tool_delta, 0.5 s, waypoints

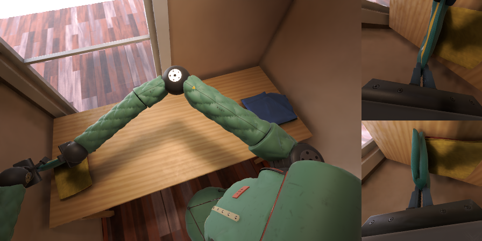R -568 796 227, -69 71 11, 40 51 -76, 6. L -685 798 168, -39 85 36, 40 51 -76, 7. Base. Camera 1001, 0 88 47, 100 0 0

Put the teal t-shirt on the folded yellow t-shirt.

R514623531521503482501 L500624532525504493499 B500500500
